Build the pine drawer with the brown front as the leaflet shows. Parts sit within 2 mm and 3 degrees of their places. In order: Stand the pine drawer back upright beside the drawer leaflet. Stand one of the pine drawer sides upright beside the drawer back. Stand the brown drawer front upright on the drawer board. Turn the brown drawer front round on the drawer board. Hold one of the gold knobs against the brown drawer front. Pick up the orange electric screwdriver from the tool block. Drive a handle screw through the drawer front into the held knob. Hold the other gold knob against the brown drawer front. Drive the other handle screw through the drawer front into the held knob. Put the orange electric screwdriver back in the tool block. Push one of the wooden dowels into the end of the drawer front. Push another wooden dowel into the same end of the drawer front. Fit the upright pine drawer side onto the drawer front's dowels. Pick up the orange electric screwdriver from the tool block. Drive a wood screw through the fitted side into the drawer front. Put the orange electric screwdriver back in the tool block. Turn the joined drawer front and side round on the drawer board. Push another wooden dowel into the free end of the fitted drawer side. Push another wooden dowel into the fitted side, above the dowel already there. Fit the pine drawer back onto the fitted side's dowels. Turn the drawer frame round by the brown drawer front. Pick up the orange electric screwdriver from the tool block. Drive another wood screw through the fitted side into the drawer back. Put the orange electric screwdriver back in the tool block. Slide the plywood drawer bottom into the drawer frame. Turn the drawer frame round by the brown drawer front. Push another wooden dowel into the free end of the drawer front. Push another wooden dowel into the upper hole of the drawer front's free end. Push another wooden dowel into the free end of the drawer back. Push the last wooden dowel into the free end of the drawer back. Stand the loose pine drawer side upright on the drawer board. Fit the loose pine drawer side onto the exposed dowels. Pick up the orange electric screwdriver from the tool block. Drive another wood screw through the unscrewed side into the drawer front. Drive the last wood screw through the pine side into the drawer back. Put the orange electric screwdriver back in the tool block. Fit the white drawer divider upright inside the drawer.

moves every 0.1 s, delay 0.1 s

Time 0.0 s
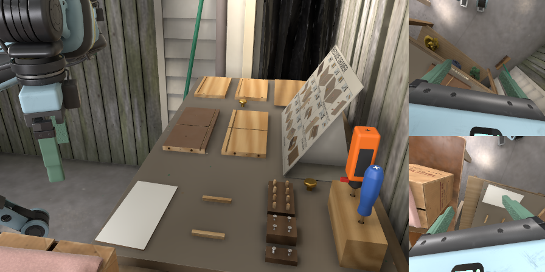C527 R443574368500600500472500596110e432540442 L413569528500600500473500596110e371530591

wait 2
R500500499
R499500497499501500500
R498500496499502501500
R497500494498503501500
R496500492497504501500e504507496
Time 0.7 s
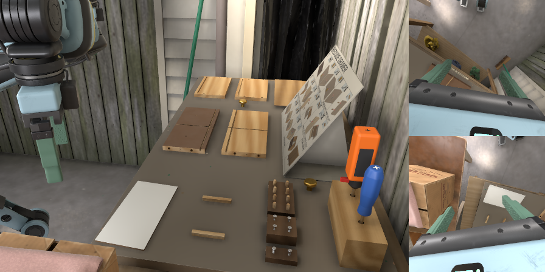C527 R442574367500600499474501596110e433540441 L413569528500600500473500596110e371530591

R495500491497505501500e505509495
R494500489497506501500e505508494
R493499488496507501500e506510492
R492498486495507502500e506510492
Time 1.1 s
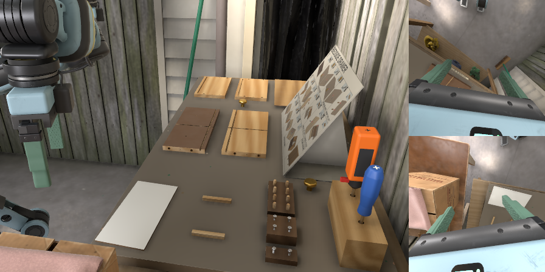C527 R440574363498600495481505598110e434543439 L413569528500600500473500596110e371530591

R491498485494508502500e506511492
R489498484494509502500e507514490
R488497483493509502500e507514488
R488495482492510502500e507516489
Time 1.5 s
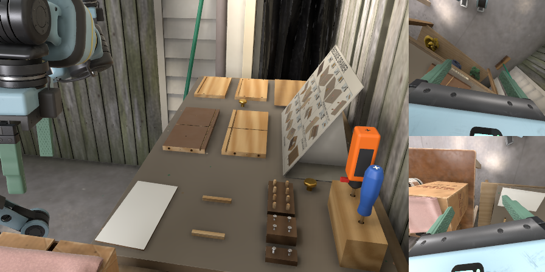C527 R436573356494599487492513599110e437548435 L413569528500600500473500596110e371530591

R487494482491510502500e507516489
R485493482490511503500e506517487
R484491481489512503500e506519486
R484489481488512503500e506521483
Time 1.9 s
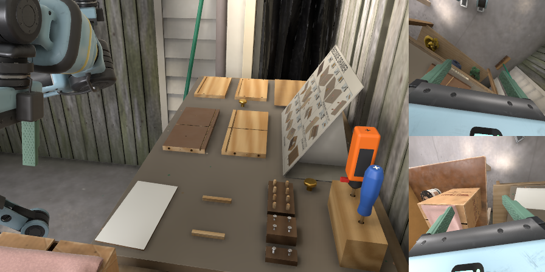C527 R430570349488596475507526596110e440555430 L413569528500600500473500596110e371530591

R483488482487512503500e505522483
R483486483486512503500e504523483
R483483485485512503500e503524480
R483481486484513504500e503528479
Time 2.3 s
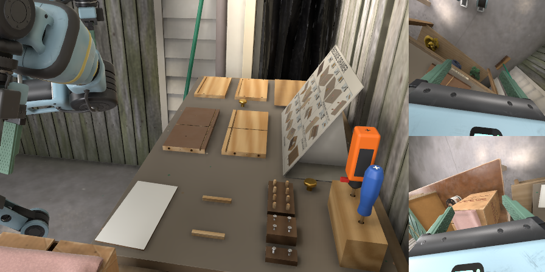C527 R423565341478589460522544587110e442564423 L413569528500600500473500596110e371529591

R483478488482513504500e501526478
R484476490481512504500e499527477
R486474493480511504500e498527477
R488473496479511504500e496528475
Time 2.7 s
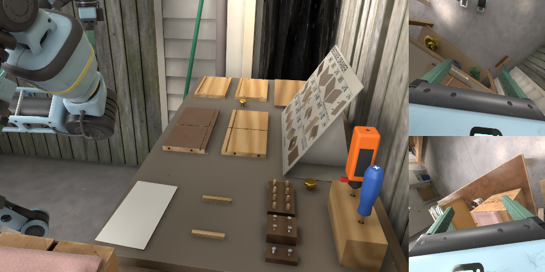C527 R416555336464575444533566567110e442575414 L413569528500600500473500596110e371529591

R490470499477510505500e494528474
R493469503476509505500e492528473
R497469508475508505500e490529472
R500469512473507506500e488527472
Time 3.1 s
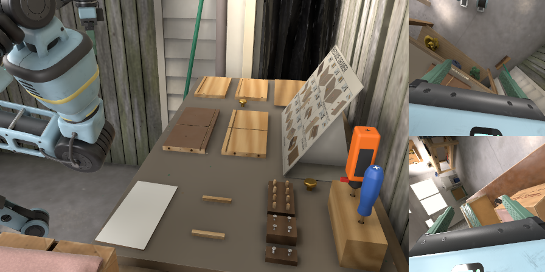C527 R412542336450550429536586536110e440587402 L413569528500600500473500596110e371530591

R504469516472506507500e486526471
R508471520472504507500e483525468
R513474525471502507500e481522468
R517478529470500509500e479521468
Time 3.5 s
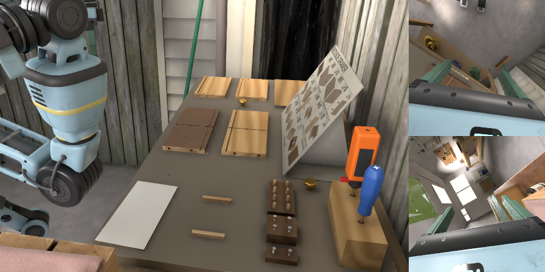C527 R414529343441513420528596495110e434598390 L413569528500600500473500596110e371530591

R522482533470499511500e477519467
R525485535470497513500e475514465
R527487535472497517500e474508462
R527488534475499522500e475501461
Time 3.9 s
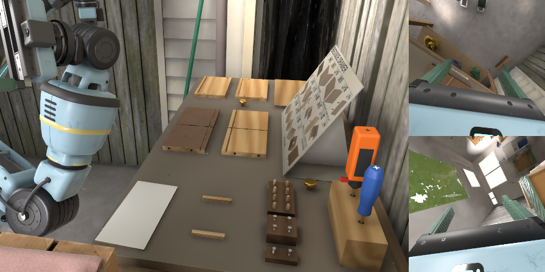C527 R423521357445468423514587453110e424606376 L413569528500600500473500596110e371530591

R528488532479503526500e477493462
R534487534480505530500e479487464
R544490540478505535500e481483467
R555498548476503539500e483483472
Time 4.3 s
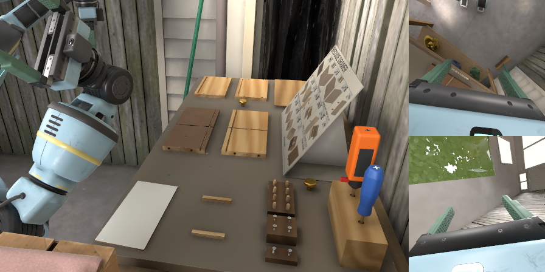C527 R436516372464427442483566427110e414603360 L413569528500600500473500596110e371530591

R565509554474501541500e488485480
R572524560474498542500e493490488
R573539565474493541500e498496496
R568550569476488539500e502500502
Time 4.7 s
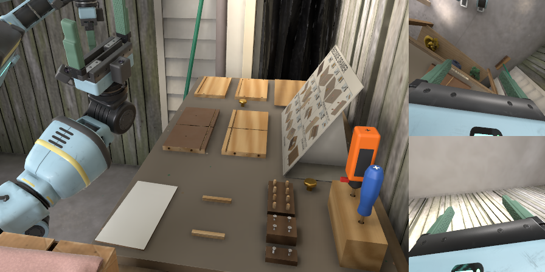C527 R463521394516404475456516412110e409598351 L412569528500600500473500596110e371530591

R560559572478484536500e506504508
R548565577480481534500e509507512
R535570582481477532500e510508514
R520573586482474530500e511508516
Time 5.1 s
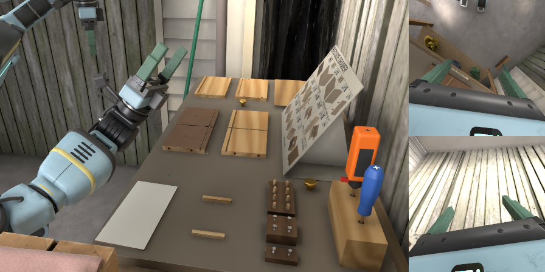C527 R489546424564425513480467408110e411600354 L413569528500600500473500596110e371530591

R504575587483472528500e511507516
R488576586483470526500
R472574584484467524500
R456571580486465523500
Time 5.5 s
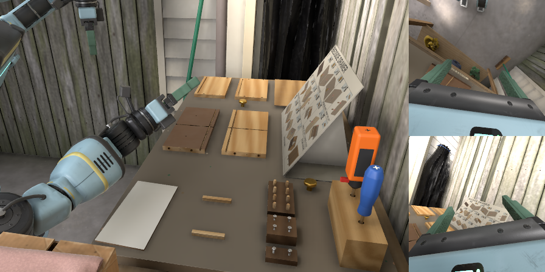C527 R492579460574464556534448422110e416603361 L413569528500600500473500596110e371530591

R444565571488464523500e512502517
R440553557491466523500e511499515
R454534535496475522500e510494509
R480513511499488519500e508488501
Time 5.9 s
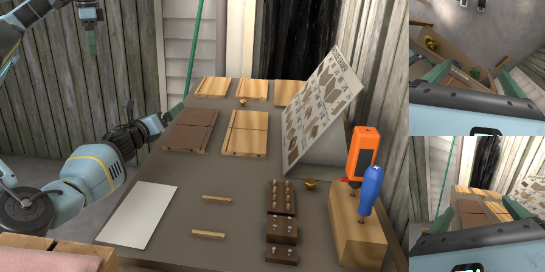C527 R470607489543498590581458460110e420605368 L413569528500600500473500596110e371530591

R507500491501500517500e505484493
R526491477501509515500e501481487
R537488467501515514500e498480484
R539487462500517514500e497480483
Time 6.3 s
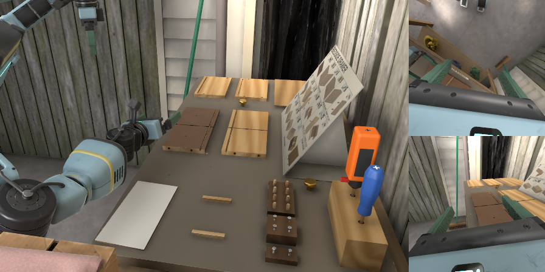C527 R470610487539507592591481463110e422599366 L413569528500600500473500596110e371530591

R536490459500517515500e495481482
R531492458500517515500e494481483
R527494458499516515500e492483483
R522496458498515516500e492482484
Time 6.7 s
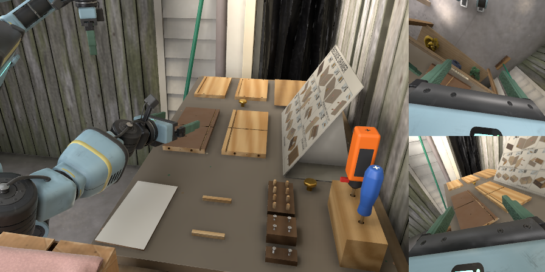C527 R486605470559517579580500441110e419591358 L413569528500600500473500596110e371530591

R516497458498514517500e491482484
R511498459499514517500e489482483
R505500460499512517500e489484486
R500499462499510518500e488484486
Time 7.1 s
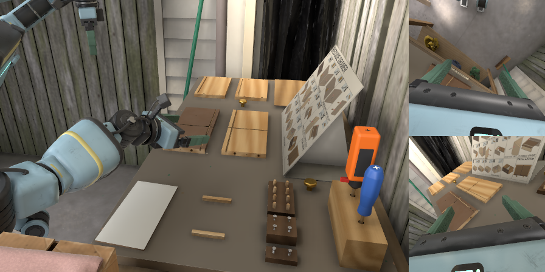C527 R493604452568534565564516425110e415583351 L413569528500600500473500596110e371530591

R495500464499509519500
R490498467499508518500
R485499470500506518500
R481497473501505518500
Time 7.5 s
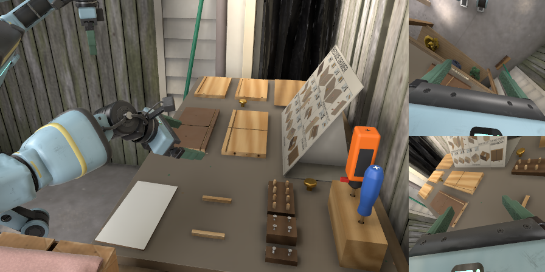C527 R491603436564553555546530417110e409576344 L413569528500600500473500596110e371530591

R477496475501503519500
R473494478501502519500
R471492481502501518500
R468490484503499517500
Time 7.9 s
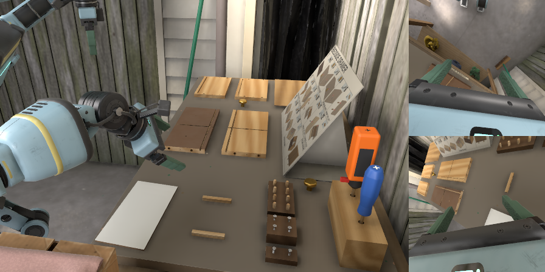C527 R481601425551568553531543415110e402571339 L413569528500600500473500596110e371530591

R465488487504497517500
R463486489504496517500
R462484491505496516500
R461481492506495515500
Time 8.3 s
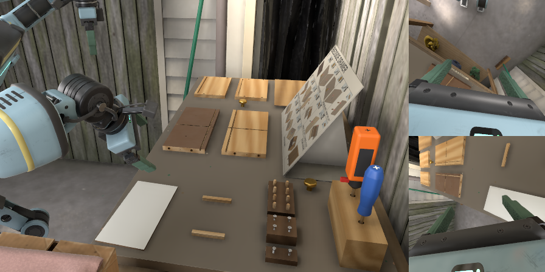C527 R466596419531575558522554419110e394567335 L413569528500600500473500596110e371530591

R460479493507493514500
R459478495507492514500
R459476497508492514500
R460475499508490514500
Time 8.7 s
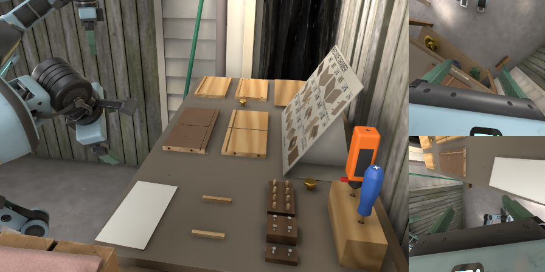C527 R449587416510573567516566426110e386563331 L412569528500600500473500596110e371530591

R470480504506488515500
R491495510501490513500
R510510515495493509500
R519518517492496506500e541507518 Le500500500
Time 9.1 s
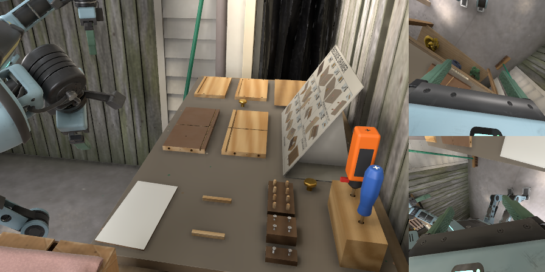C527 R437580418486567573512574434110e388563332 L412569528500600500473500596110e371530591

R520518518492497504500e538503519
R519518519491497503500e537500521
R517519519490498503500e534502522
R516517519490498502500
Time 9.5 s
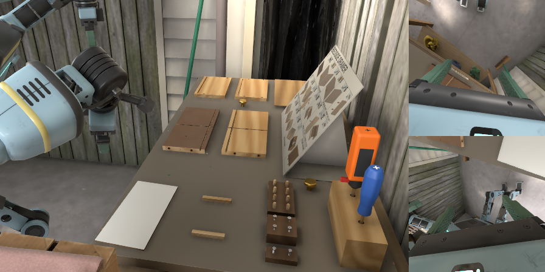C527 R445587425476574563511567426110e404566340 L412569528500600500473500596110e371530591

R515516519491498501500
R514515519491499501500
R513515518490499500500
R512514518490499500500
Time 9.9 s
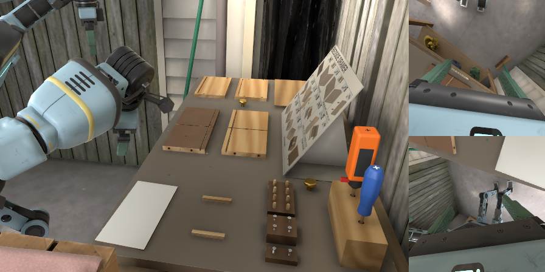C527 R452594433472581551511556418110e417567350 L413569528500600500473500596110e371530591

R510513518490499500500
R510512518491499499500
R509512517491499499500e516496522
R508511516491499499500
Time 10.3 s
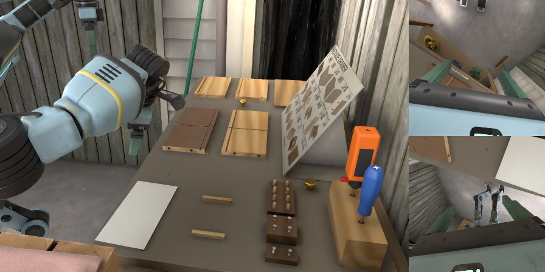C527 R457600441471588538513543411110e426567361 L413569528500600500473500596110e371530591

R508509515491499498500
R507509515492500498500
R506508514492500498500
R506508513492499497500
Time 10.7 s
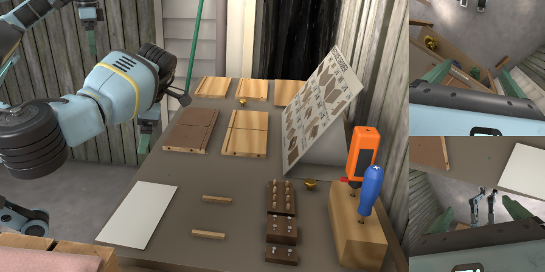C527 R460605448473593526515531406110e433565371 L413569528500600500473500596110e371530591

R506507513493499497500
R505506512493500497500
R504505511494500498500
R504505510494500498500
